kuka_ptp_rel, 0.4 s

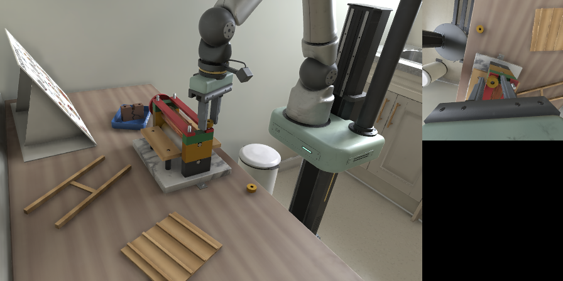R joints -1 17 10 111 -4 52 80, 490 72 168, 0 0 -100, 92 39 0, 36. Torso joints 499. Base. Camera 851 637 506, -48 -72 -50, -86 51 8

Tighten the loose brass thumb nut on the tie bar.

PTP_REL {A1 6.54, A2 0.47, A3 7.58, A4 0.09, A5 -2.72, A6 -0.01, A7 -45.47}
